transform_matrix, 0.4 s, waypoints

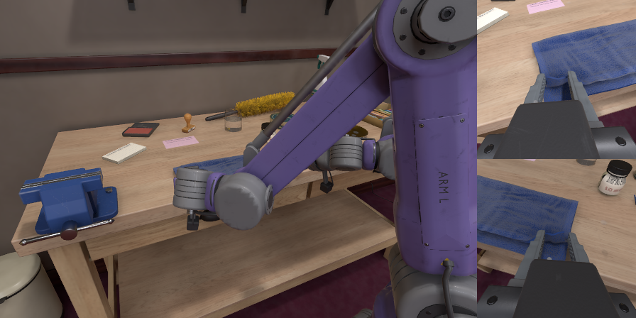R 417 53 918, 86 5 -50, 6 -100 0, 35. L 461 319 918, 81 -31 -50, -36 -93 0, 35. Camera -99 538 1307, 74 -48 -47, -54 -84 1
right matrix: 0.500 0.057 0.864 0.417 0.029 -0.998 0.049 0.053 0.865 0.001 -0.501 0.918; gripper: 0.035
left matrix: 0.466 -0.355 0.810 0.461 -0.180 -0.935 -0.307 0.319 0.866 -0.003 -0.500 0.918; gripper: 0.035

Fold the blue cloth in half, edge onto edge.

right matrix: 0.504 0.053 0.862 0.414 0.025 -0.999 0.047 0.053 0.864 -0.002 -0.504 0.929
left matrix: 0.472 -0.356 0.807 0.458 -0.179 -0.935 -0.307 0.319 0.863 0.001 -0.505 0.930
